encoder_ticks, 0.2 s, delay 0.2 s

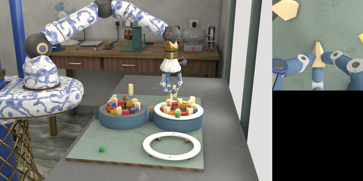R joints -33 60 -54 78 50 66 54, 618 28 73, 1 0 -100, 15 -99 0, 13, tips 0 -14 147, 13 8 148, -13 8 147. Torso joints 524. Base. Camera 421 -1359 528, 3 95 -31, 100 -4 -1
1674,2735,1435,2937,2622,2802,2667,13,0,-14,147,13,8,148,-13,8,147,524,0,0,2048

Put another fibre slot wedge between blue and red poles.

1674,2735,1435,2937,2622,2802,2667,0,0,-4,143,1,0,141,-4,2,141,524,0,0,2048
